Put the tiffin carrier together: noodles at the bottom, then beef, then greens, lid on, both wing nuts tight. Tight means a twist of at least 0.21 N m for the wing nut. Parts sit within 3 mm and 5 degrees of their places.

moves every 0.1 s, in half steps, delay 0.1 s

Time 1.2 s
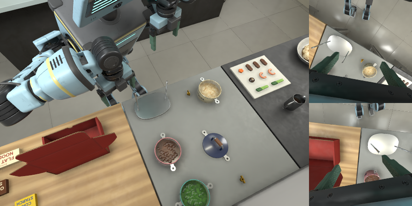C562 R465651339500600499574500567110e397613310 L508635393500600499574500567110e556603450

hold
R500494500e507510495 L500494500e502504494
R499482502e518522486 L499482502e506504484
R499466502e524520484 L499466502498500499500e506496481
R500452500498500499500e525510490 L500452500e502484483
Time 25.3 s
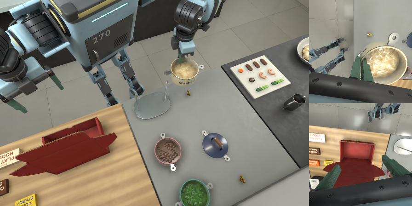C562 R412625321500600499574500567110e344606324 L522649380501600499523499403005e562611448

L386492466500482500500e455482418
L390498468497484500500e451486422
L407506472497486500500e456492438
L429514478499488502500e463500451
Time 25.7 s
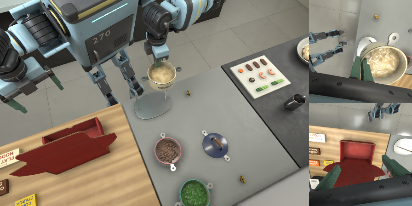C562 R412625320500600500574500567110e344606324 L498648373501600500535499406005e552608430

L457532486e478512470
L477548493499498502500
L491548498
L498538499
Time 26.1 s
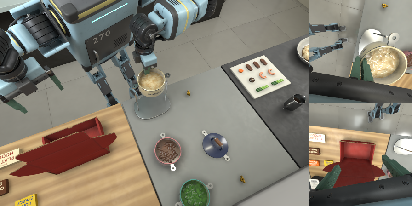C562 R412625321500600500574500567110e344606324 L489656370500600500539500408005e546610422

L500522500
hold
hold
L501498498498498499500
L501502496
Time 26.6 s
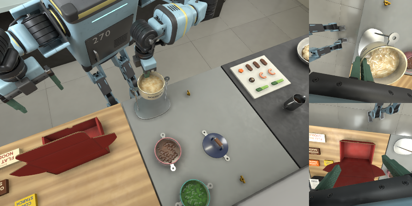C562 R412625321500600499574500567110e344606324 L489661370500600499539500408005e547613422

L500504494498496499500
L500506494498496499500
L500508497
L500508500
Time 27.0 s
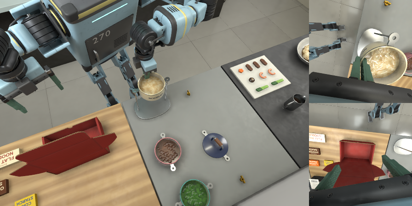C562 R412625321500600499574500567110e344606324 L489662369500600499542499409005e546614422

L500506500
L500506500
L500508500
L500506500
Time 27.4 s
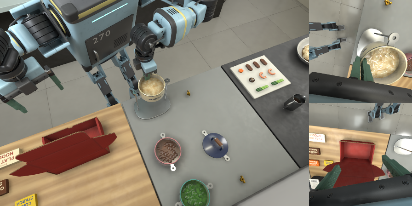C562 R412625321500600499574500567110e344606324 L489664369501600499542499409005e546615422

hold
hold
L500522500
L498546499
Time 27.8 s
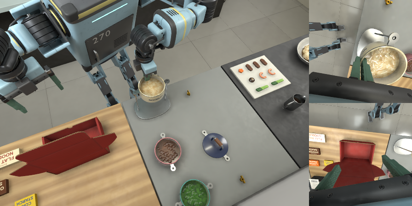C562 R412625321500600499574500567110e344606324 L489665369501600499542499409005e546616422

L498568499
L500576500497498500500e500538503
L500582500e500540503
L500578500e496540502
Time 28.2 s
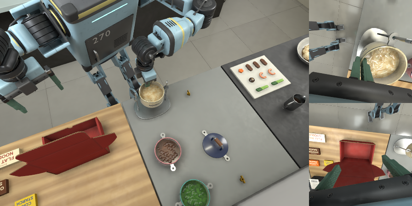C562 R412625320500600500574500567110e344606324 L489679369500600499542499409005e546623422

L500564500e496534499
L498544499e497522500
L499534502
L500522500
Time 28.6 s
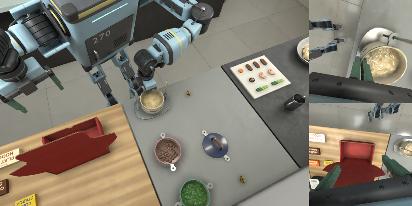C562 R412625321500600500574500567110e344606324 L489693369500600499542498409005e546631422

L500512500
hold
hold
L500502500502500501515
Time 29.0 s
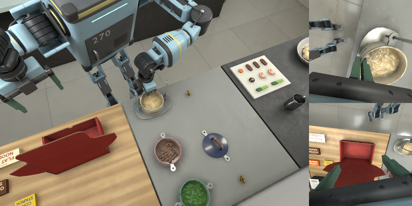C562 R412625321500600499574500567110e344606324 L489696369500600498542498409005e546633422

hold
hold
hold
L500484500
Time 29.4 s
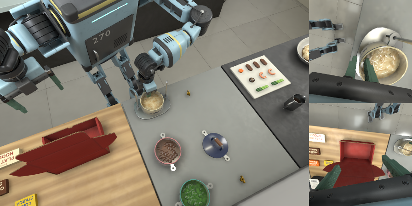C562 R412625321500600500574500567110e344606324 L489697369500600499542499409020e546633422

L501458498
L501424498
L500396500
L500380500e503430497
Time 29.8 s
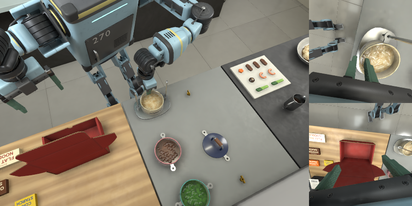C562 R412625321500600500574500567110e344606324 L489688368500600499542499409020e546628422

L501374498e498424499
L501380498
L501392498
L500418500
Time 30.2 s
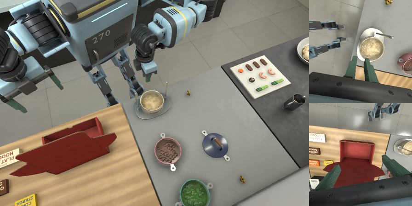C562 R412625321500600499574500567110e344605324 L489661368500600499542499409020e546613422

L500442500498500499500
L500468500
L500488500
hold
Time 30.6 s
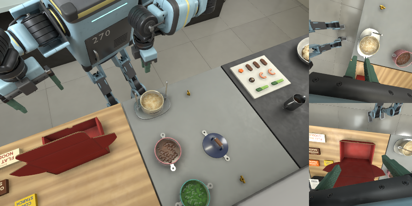C562 R412625321500600500574500567110e344606324 L489647368500600498542498409020e545606422

hold
hold
B501502496
B502506489
B504510481
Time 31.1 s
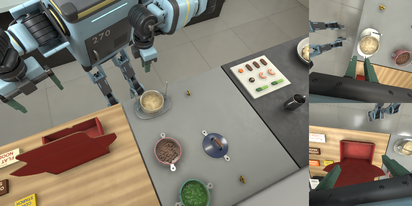C562 R411625321500600500574500567110e344606325 L489647368500600498542498409020e545606421

B506514473
B507518466
B509522459
B510525452
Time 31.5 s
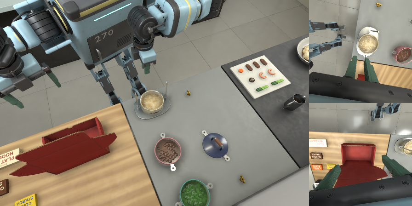C562 R408625325500600500579500561110e341606334 L489647366500600498535498406020e549606415

B512528447
B513530442
L501500498 B514532438
B515534434
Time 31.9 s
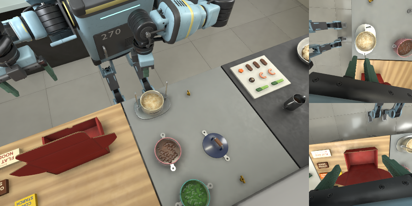C562 R402625334500600499588500548110e337606353 L489647362500600498520498402020e556606400

B516536431
B517537429
B517537428
B517537428
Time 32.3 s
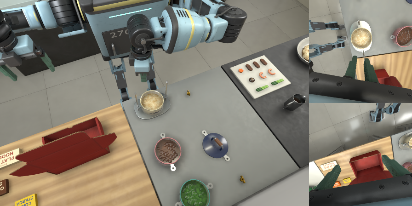C562 R396625346500600499596500529110e337606379 L487647356499600498499498400020e560606380

B516536429
B516535431
B515534433
B514533436
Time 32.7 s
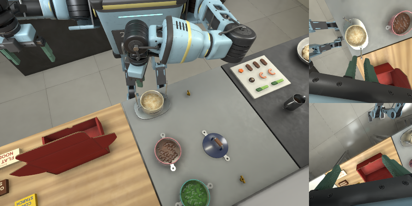C562 R394625361500600499600500507110e342606405 L484647350499600499478498403020e561606358

B513531441
B512528446
B511525452
B509521458
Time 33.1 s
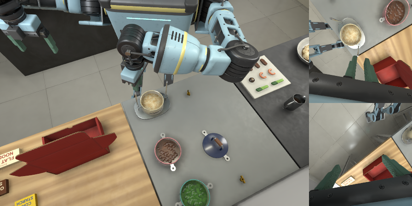C562 R394625373500600499599500489110e351606426 L481647346499600499460498408020e558606340

B508518465
B506515472
B504511479
B502507487
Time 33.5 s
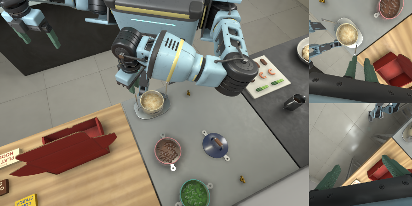C562 R395625380500600499598500478110e358606438 L478647344499600499450498413020e554606329

hold
hold
hold
hold
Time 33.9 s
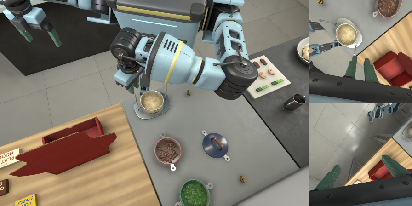C562 R395625382500600500597500476110e360606440 L478647344499600499448498414020e553606327

hold
L510514477500506500503
L521530449500514500508
L530544423500520500500
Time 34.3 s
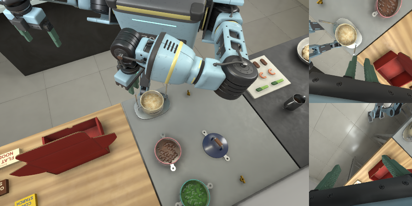C562 R395625382500600499597500476110e360606440 L478648342499600499447498415023e554607327

L535554408500526500505
L539558404501528498500
L540558402501528498506e537528498
L539556401500528500500
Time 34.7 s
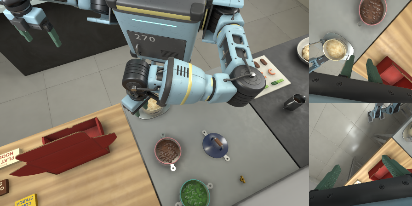C562 R395625382500600500597500476110e360606440 L486659323499600500433499426033e563615325

L539558401498528499504
L535556406498526499500
L534554413500524500500
L527550430499520502500
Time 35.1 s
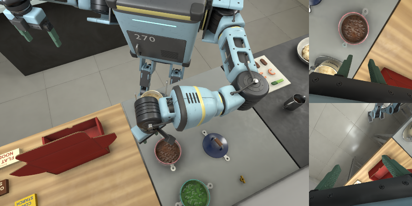C562 R395625382500600500597500476110e360606440 L494672302500600500419501441043e568621325

L518550452499514502500
L507546477
L502540494498502499503e497512500
L500522500
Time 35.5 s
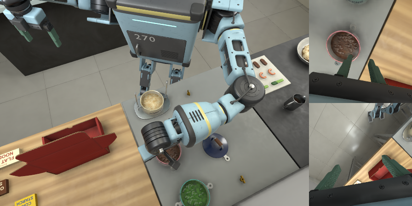C562 R395625382500600500597500476110e360606440 L499683291500600501413500450043e568627326

hold
hold
L500500500
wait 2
L502522501500498500484
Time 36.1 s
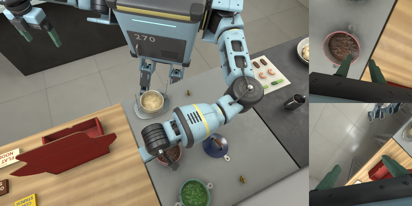C562 R395625382500600500597500476110e360606440 L499685291500600500413500451046e568627326

L505542504502498501480
L505550504
L503542500
L500538500
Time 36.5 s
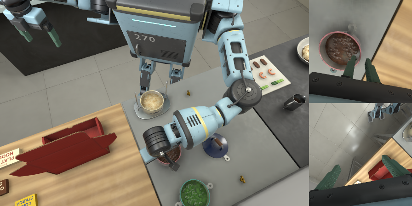C562 R395625382500600500597500476110e360606440 L499693291500600501414500450026e568631326

L499532502500500500474
L500520500
hold
hold
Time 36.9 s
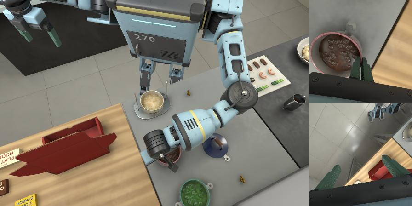C562 R395625382500600500597500476110e360606440 L499699291500600501413500450003e568635327

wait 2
L500498500
L500474500
L500444506498502499500
L495420530498516499500e514454496
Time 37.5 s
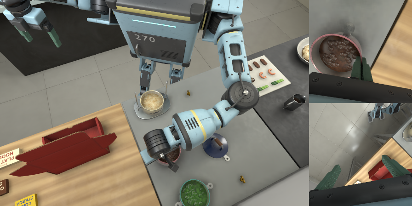C562 R395625381500600500597500476110e360606440 L499696291500600500413500450003e568634327

L489414565500534500500
L483422589500548500500
L481438603501554498500
L482444609501558498500
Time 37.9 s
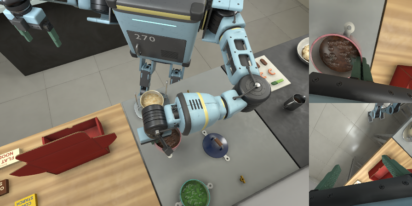C562 R395625382500600500597500476110e360605440 L497679306499600499403499475003e572625326

L482442609501560498500e493470499
L482442609501560498500e483466498
L480442610501558498500e473468498
L479444612501558498500e464470498
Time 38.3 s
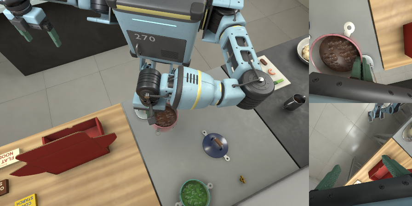C562 R395625382500600500597500476110e360605440 L493667330499600499402500519003e571619326

L480444610501560498500e455468500
L480444608500558500500e448468502
L481448603501556498500e444470504
L483458589501548498500e444472507
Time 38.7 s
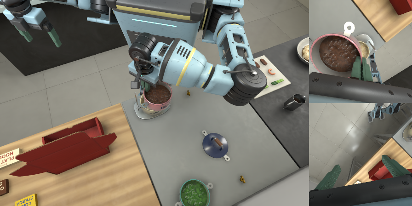C562 R395625382500600500597500476110e360606440 L489655353499600500419500558003e562613326

L486474570500538500500
L492506549500526500500
L495534527500516500500
L497544513501508498500
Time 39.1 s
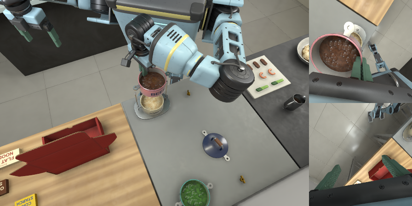C562 R395625382500600500597500476110e360606440 L486653367499600500436500577003e552610327

L499538504
L500522500
hold
hold
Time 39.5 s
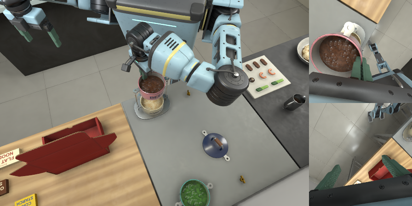C562 R395625382500600500597500476110e360606440 L486660368500600501438499579003e551615327

hold
L503502500498506499500
L504508501497512497500
L503510503497510497500
L500508500
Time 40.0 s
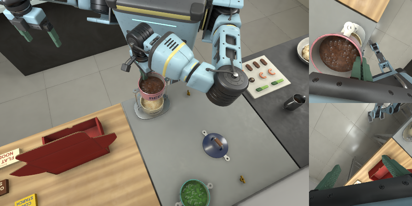C562 R395625382500600500597500476110e360606440 L486662368501600500442500582003e551615327

L498508499
L500508500
L500508500
L500508500
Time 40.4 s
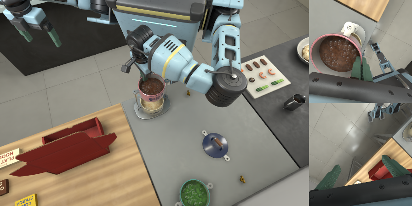C562 R395625382500600500597500476110e360606440 L486664368501600500443501582003e551617327

L500506500
hold
hold
L500518500
